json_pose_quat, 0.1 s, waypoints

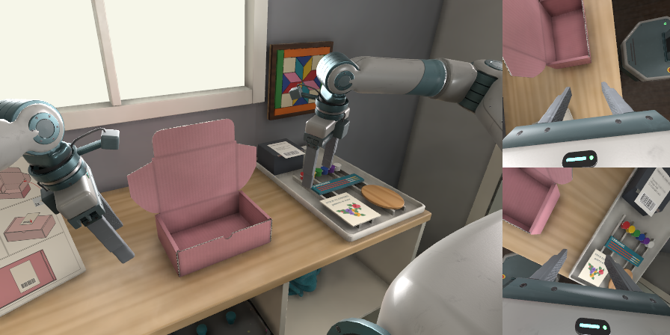R 582 -207 143, 17 -7 -98, 41 -90 13, 94. L 550 277 137, 13 -33 -94, -99 -4 -12, 75. Base. Camera 13 301 534, 78 -43 -46, -48 -88 1
{"right": {"position": [0.582, -0.207, 0.143], "rotation": [0.050, 0.973, 0.213, 0.075], "gripper": 0.094}, "left": {"position": [0.550, 0.277, 0.137], "rotation": [0.073, 0.703, -0.688, 0.164], "gripper": 0.075}, "base": [0.000, 0.000, 0.000]}

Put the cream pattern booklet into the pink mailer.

{"right": {"position": [0.559, -0.265, 0.133], "rotation": [0.019, 0.996, 0.079, 0.027], "gripper": 0.109}, "left": {"position": [0.550, 0.277, 0.136], "rotation": [0.072, 0.703, -0.688, 0.163]}, "base": [0.000, 0.000, -0.001]}
